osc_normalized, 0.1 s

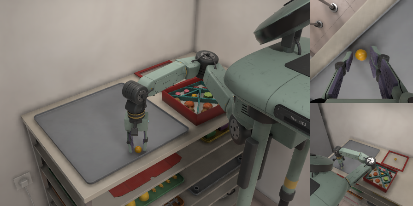R 536 248 33, 0 0 -100, 63 77 0, 38. Base. Camera -276 750 868, 67 -49 -55, -59 -81 -1

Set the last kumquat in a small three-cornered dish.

[0.000, 0.000, 0.000, 0.000, 0.000, 0.000, 0.62, 0.000, 0.000, 0.000]
